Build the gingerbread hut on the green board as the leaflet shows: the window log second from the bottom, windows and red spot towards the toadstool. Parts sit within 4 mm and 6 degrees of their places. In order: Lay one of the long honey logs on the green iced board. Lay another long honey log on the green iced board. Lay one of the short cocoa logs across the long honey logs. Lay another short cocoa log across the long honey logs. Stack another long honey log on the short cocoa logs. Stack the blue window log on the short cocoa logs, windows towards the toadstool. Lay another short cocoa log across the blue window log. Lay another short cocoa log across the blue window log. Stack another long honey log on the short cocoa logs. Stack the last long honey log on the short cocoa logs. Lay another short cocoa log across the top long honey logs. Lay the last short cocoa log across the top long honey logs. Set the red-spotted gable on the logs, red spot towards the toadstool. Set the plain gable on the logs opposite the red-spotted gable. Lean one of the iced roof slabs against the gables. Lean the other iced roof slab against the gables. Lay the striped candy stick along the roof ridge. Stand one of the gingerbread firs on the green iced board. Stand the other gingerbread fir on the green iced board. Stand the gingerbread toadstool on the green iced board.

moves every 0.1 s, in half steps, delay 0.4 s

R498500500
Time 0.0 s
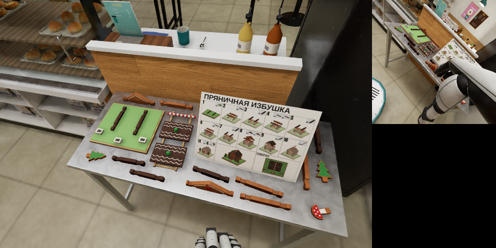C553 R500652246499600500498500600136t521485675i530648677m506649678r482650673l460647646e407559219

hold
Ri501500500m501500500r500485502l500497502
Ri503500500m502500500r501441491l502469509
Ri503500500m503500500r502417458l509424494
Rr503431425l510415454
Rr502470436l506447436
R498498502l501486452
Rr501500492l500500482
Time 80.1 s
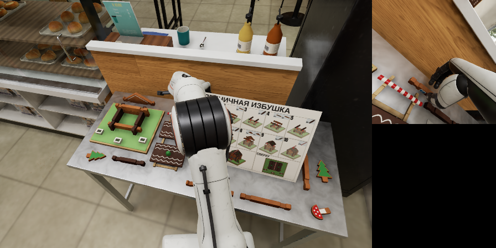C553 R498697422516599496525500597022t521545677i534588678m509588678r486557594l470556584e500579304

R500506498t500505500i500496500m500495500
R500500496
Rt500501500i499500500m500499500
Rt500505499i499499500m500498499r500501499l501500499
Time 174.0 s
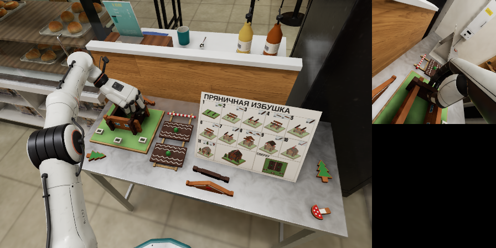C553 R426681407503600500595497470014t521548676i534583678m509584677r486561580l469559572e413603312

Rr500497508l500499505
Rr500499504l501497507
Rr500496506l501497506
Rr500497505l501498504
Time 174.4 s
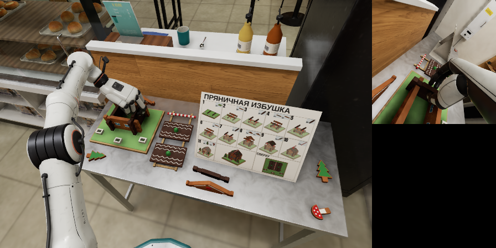C553 R426681407503600500595497470022t521544676i534587678m509588677r486561580l469559573e413603312

Rl501500502
Rr500500503l501500502
R502496498r500501502l501500502
R502480498r500501502
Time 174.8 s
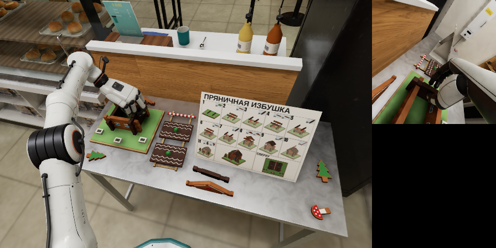C553 R426681407503600500595497470024t521544676i534589678m509589677r486558588l469556581e413603312

R504460496t500499500i500501500m500501500
R514442486500494502500
R526432474498486502500
R541428459498478502500
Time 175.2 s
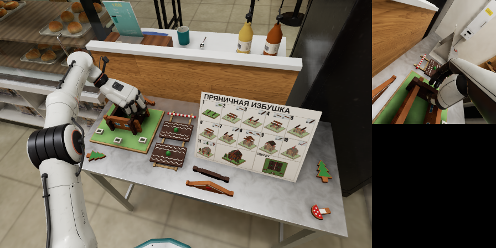C553 R426681407503600500595497470024t521544676i534589678m509589677r486557593l470556584e413603312

R549434449498472502500
R557436441498468502500
R561438437498466502500
R567442435498466502500
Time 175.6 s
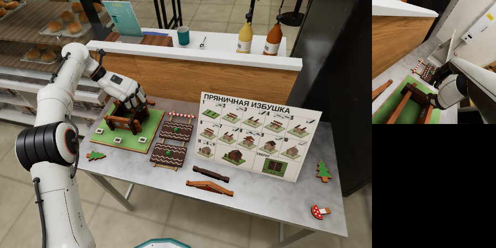C553 R430668404502600500597498477026t521543676i534590678m509590677r486557594l470556584e415595307

R571448435498466502500
R573456437498466502500
R577462435498466502500
R581470435500468502500
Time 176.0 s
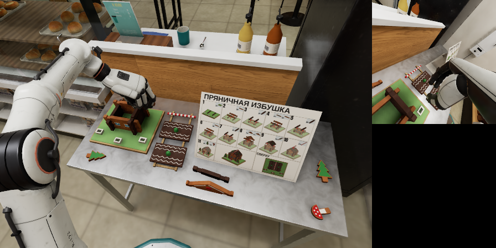C553 R442655391500600499600500502026t521543676i534590678m509590677r486557594l470556584e423575288

R583476433500466502500
R585482433498466502500
R583486435498466502500
R583498437500466502500
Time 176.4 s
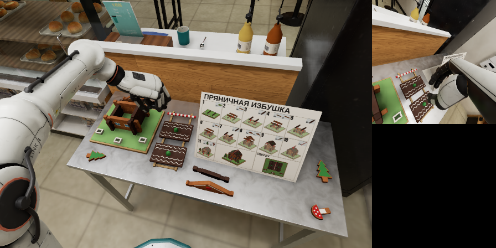C553 R458646378498600497596503529026t521543676i534590678m509590677r486557594l470556584e430563265

R583510435500466502500
R577528437500466502500
R571544439500466500500
R563562443500466500500
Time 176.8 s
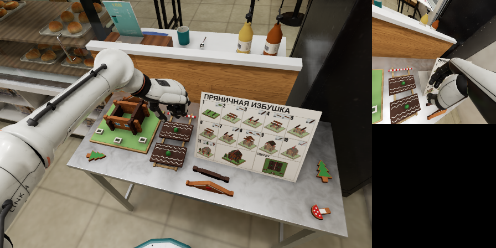C553 R476643364496600495584506553026t521543676i534590678m509590677r486557594l470556584e433558247

R553574449500466502500
R543582457498468502500
R533586464498468502500
R528590468500472502500
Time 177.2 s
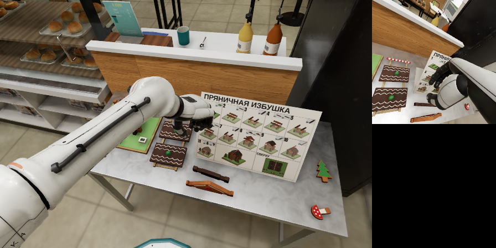C553 R492651350495600494567508574026t521543676i534590678m509590677r486557594l470556584e432558238

R526594470500478502500
R522590474500486502500
R518584478
R510566486502498500500
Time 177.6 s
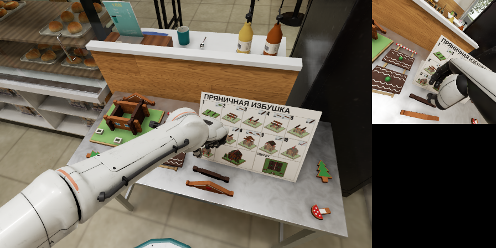C553 R501669341495599491546510588026t521543676i534590678m509590677r486557594l470556584e435558241

R502552492
R500538496500500498500
R500528498
R498518498
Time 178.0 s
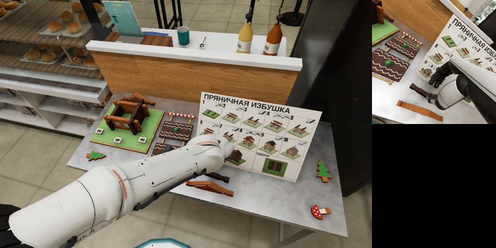C553 R506688336494599490538511592026t521543676i534590678m509590677r486557594l470556584e443560249

hold
hold
hold
hold
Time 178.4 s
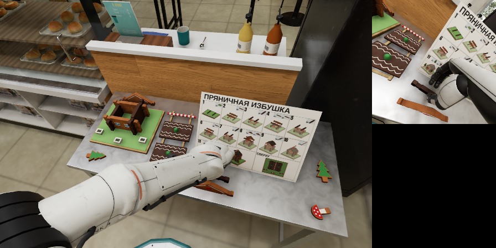C553 R507696335495599490538511592026t521543676i534590678m509590677r486557594l470556584e447561253

hold
R498500502
hold
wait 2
R498504500
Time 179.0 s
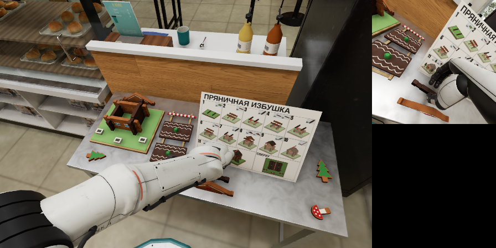C553 R507696335495599491538511592026t521543676i534590678m509590677r486557594l470556584e447561253

R498512500
R498524500
R500530500502500500500t500502500i500498500m500498500
R500528498t500504500i500496500m500496500
R500518498i500496500
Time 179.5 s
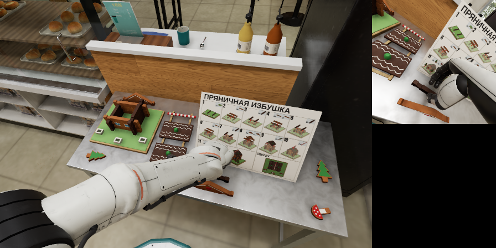C553 R506697336495599491538511592026t521543676i534590678m509590677r486557594l470556584e448561253

R498508498500500500500t500503500i500495500m500496500
Rt500503500m500496500
hold
Rm500499500r500500499
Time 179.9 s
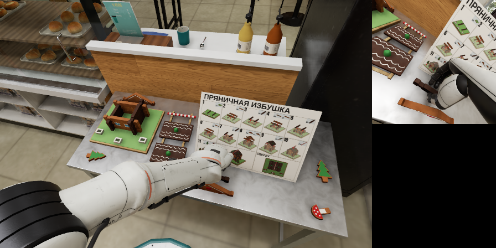C553 R506702336495599491538510592022t521545676i534588678m509588678r486557594l470556584e451562256

R500496500t501507498i499496499m499498499r500501496l500500497
R500480500t501512497i499494498m499496498r500500496l501500496
R496460502t501511497m500495498r500500496
R488438506500492500500t501511497i499493498m500494498r500500496l501501496
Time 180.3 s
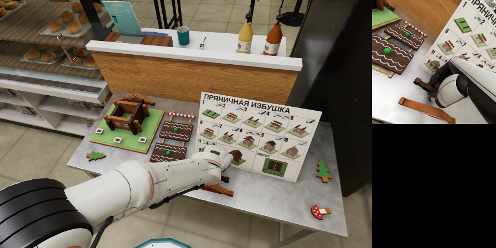C553 R506704336495599491538510592015t521548676i534584678m509584678r486557594l470556584e451563257

R474428514500484500500r500500496
R456428529500476500500m499493497r500501496l501501497
R441432543498470500500r500501496l500501497
R429442551498466500500m500494498r499501496l500501497
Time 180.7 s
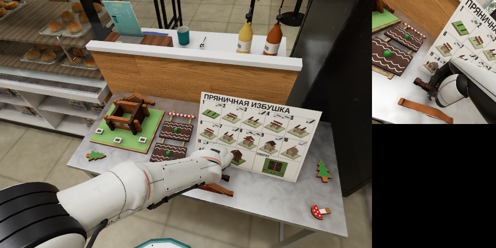C553 R506700336495599491538510592012t521550676i534583678m509584677r486557590l470556581e449562255

R421454555500466502500t501510497i499494498m500495498r499501496l500501497
R415462557500464502500t501509497l500501497
R415468559500466502500t501509498i499495499r500502498l500501498
R415474559500466502500t501508498m500496498
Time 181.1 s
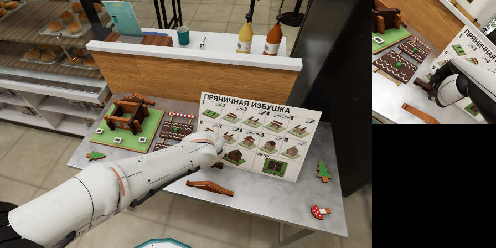C553 R497684342497600490522510597011t521550676i534582678m508583677r487558585l470557577e442559249

R413478559500466502500r500502499l500501499
R413482561500466504500t501507498i499496498r499502499
R411484561502466504500t501506499i499497499m500497499
R413486559502466504500t501504499m500498499l501500500
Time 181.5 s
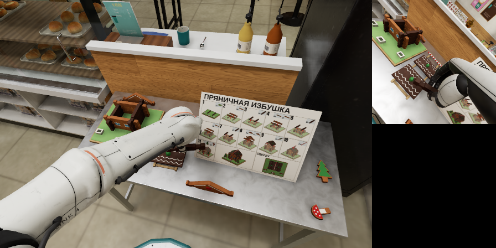C553 R480676354501599489497511599011t521550676i534582678m509583678r486559581l469559573e439559250

R411486559502466502500t501505499r500500501l501499501
R409486561502466502500t501504499i500497499
R411488561502466502500t501503499i500498499r500499502l501499502
R411488561502466504500r500499502l501499502
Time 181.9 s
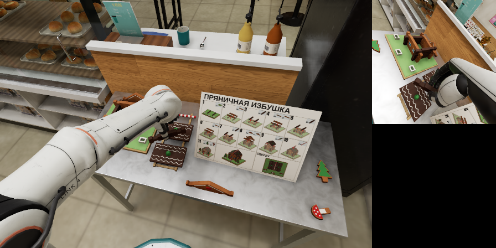C553 R462672367503599489472512595012t521549676i534582678m509583678r486561580l469560572e439561257

R413488559500466504500t500503499m500499499r500499503l501499503
R411486559500466504500t500506498i499497499m500498499
R413488559502466502500t501509498i499496499m499496499r500500499l500500499
R413488559502466502500t501510497i499495498m499495498r500501497l500501498
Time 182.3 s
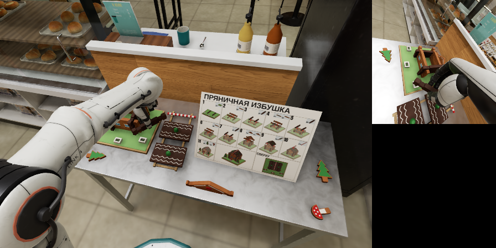C553 R443669380506599490448512585013t521549676i534583678m509583678r486560581l469559573e438564268

R413490559502466504500t501511497i499494498m499494498l500501497
R413496559502466504500r500501498
R413506557500466502500t501510497r500501498
R425518551500466502500l500501499
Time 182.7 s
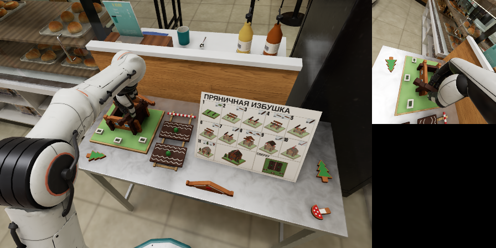C553 R424667394509599491428513569012t521549676i534583678m509583678r486559584l469558576e436570282

R439528541502468502500t501509498m500495498
R460532527502474504500
R478532512502480504500t501508498l501500500
R492530506t501508498i499496499m500496498
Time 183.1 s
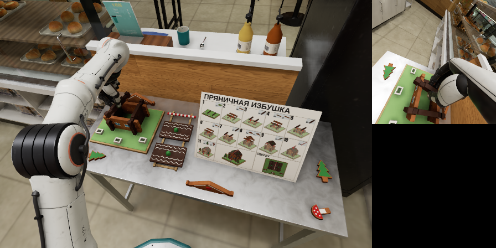C553 R405666407510599492413513548011t521550676i534583678m508583678r486561580l469559573e430583298

R498522502500498502500t501506498
R502512498500500500500t501505499m500497499
Rt500504499i500497499m500498499r499500501l501499501
Rr499499502l501499502
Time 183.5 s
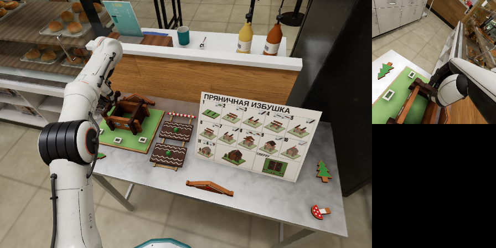C553 R395673413511599495405512529012t521550676i534582678m509583678r486561580l468560572e427596309

Rr500499502
Rt501504499i500498500r500499502l501499502
Rr500499502l501499502
R502496496l501499502
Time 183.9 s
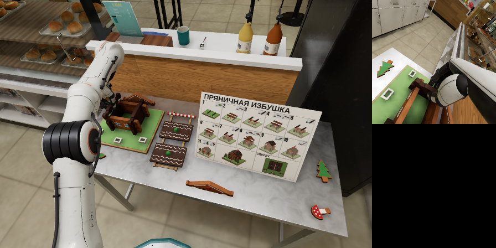C553 R395676414510599495405512528012t521549677i534582678m509583678r486561580l469559572e427598310

R504496496t500503499i499498499m500498499r500500502l501500502
Rt500502499r500499502l501500502
Ri499499500m500499500r500499503l500499503
Rt500504499i500499499
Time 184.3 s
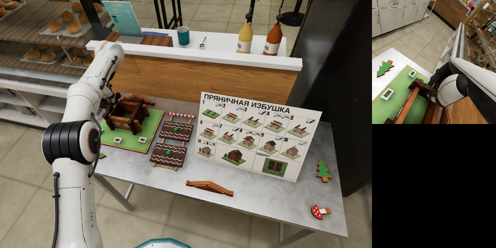C553 R395676414510599495405511528013t521549677i534583678m509583678r486559583l469558575e427597310

Rt501508498i500497499m500497499r500501500l501500500
R500498496502500502500t501509498i499496498m500496498r500501497l501501497
R500500496504504506500i499495499m499495498r500501496
R500502496r500501496l500501497
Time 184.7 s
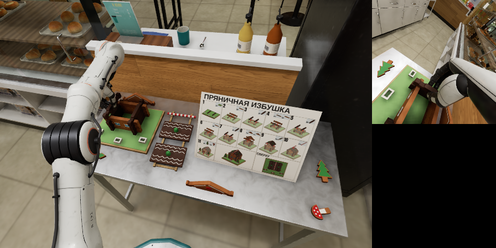C553 R395676414510599495405511528013t521548676i534583678m509583678r486558586l470557578e427597310

R502506498502502504500r500501496l500501497
R500512500t501507498m500496498
R502518498t500505499i499497499m500497499r499501498l500501498
R500518498t500504499i500498499m500498499r499501500l501500500
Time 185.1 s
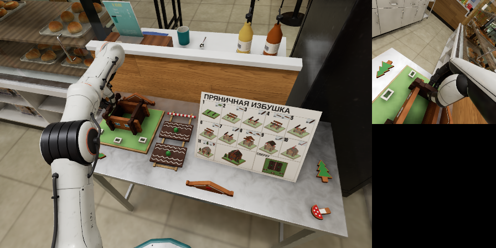C553 R395676413509600496405509529012t521550676i534583678m509583678r486559584l470557576e427596309

R502512498t500503499r500500502l501499502
R502506498t500502500i500499500m500499500r500500501l500500501
Rt500501500i499500500m500499500r500500499l500500499
Rt501500500i500501500m500501500
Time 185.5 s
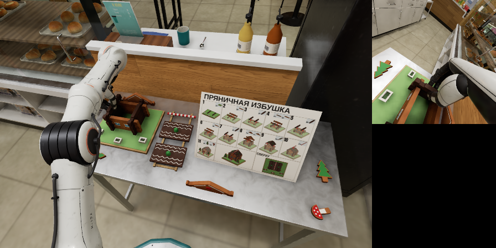C553 R395679413507600497405508530012t521549676i534582678m509583678r486560580l469559573e428595309

Rt500499500i500502500m500502500
Rt500498500i500503500m500503500
Rt500497500i500503500m500503500
Rt500496500i500506500m500505500r500498503l500500503
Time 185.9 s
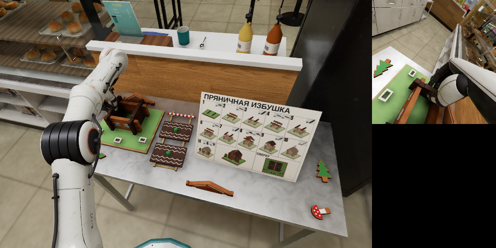C553 R395681413507600497405507530013t521548677i534583678m509583678r486560581l469559574e428596309

Rt500498500i500504500r500496505l501499504
Rr500498509l502496506
Rl501498507
Rt501500500r500499504
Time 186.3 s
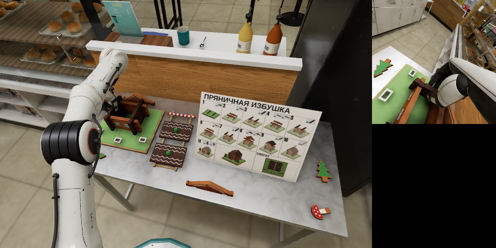C553 R395681413507600497405507530018t521546677i533586678m509586678r486560580l469558573e428596309

Rr500500503l500501504
Rr500500503
Rl501500502
Rr500500502
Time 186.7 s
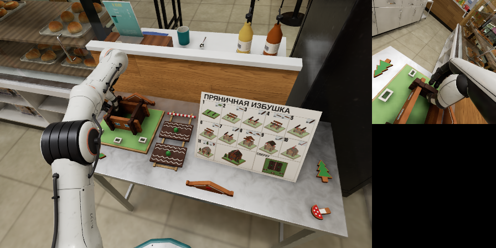C553 R395681413507600497405507530025t521544677i533589678m509590678r486557589l470555580e428596309

R500488498
R500470496
R510450490500502500500t500499500i500501500
R526438478500508500500
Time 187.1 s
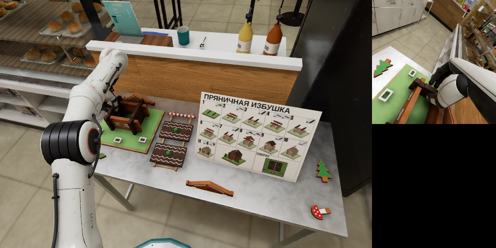C553 R395681413507600497405507530024t521544677i533589678m509590678r486557593l470556584e428596309

R545444461500514502500
R565458443500522504500
R577478433498528504500
R583490429498530504500
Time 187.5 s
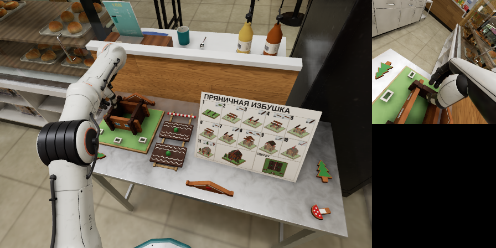C553 R396674412507600497405508531025t521543677i533590678m509590678r486557594l470556585e428594307

R585500429498530504500
R583506431498530504500
R585510429498530502500
R583508429498530502500
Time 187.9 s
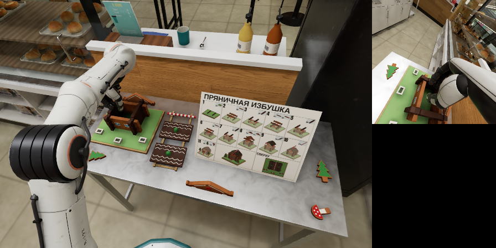C553 R410667400503600496412505548026t521543677i534590678m509590678r486557594l470556585e433579293

R583508429498530502500
R581508431498530502500
R583510429498530504500
R583508429498530504500
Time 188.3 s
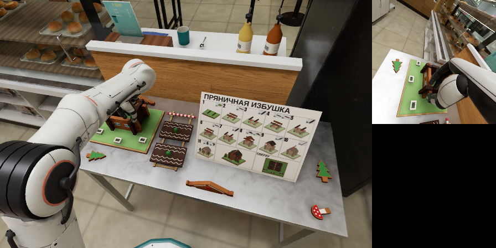C553 R428668385499600496426502567026t521543677i534590678m509590678r486557594l470556585e438568276

R583508429496530502500
R583508429496530502500
R581508431498528502500
R583510431498528502500
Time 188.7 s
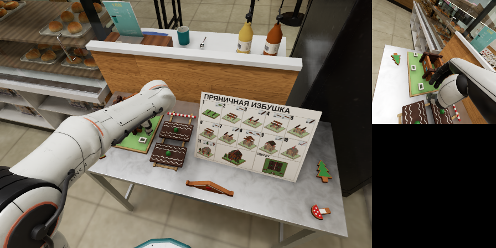C553 R446670370494600497443499582026t521543677i534590678m509590678r486557594l470556585e440562262

R583510431496530502500
R583510429496530502500
R581508431498528502500
R583508431498530502500
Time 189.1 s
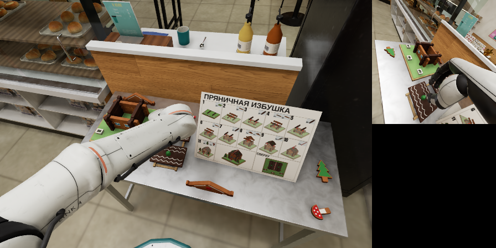C553 R464672355490599498464498593026t521543677i534590678m509590678r486557594l470556585e440560251

R585508429496530502500
R585510429496530502500
R579514435496530502500
R569518443496530502500
